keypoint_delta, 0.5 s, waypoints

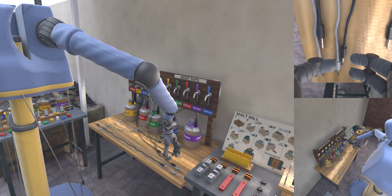R 192 779 1081, 18 97 -14, 72 -4 69, 22, tips 0 -23 158, 15 22 159, -15 22 160. Base. Camera 845, 1 31 95, 100 -2 0

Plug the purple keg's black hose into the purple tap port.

R501513500503500503496501497t500499500i500501500m500501500
